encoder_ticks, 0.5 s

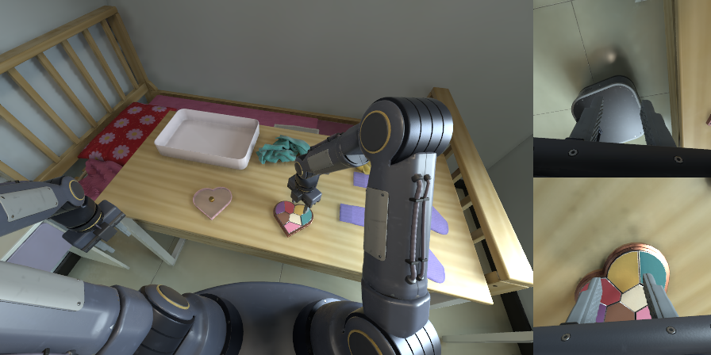R joints -23 49 -14 103 -16 34 -104, 456 -106 51, 0 0 -100, -76 -65 0, 47. L joints 57 1 17 123 -22 44 -143, 262 418 162, 0 0 -100, 89 -46 0, 43. Torso joints 542. Base. Camera 47 3 748, 60 2 -80, 3 -100 0
1790,2610,1884,3220,1871,2434,863,47,2698,2062,2238,3451,1795,2553,417,43,542,0,0,2048

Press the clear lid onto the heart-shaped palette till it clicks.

1669,2693,1908,3098,1914,2515,966,38,2698,2063,2238,3452,1794,2552,417,43,543,0,0,2048
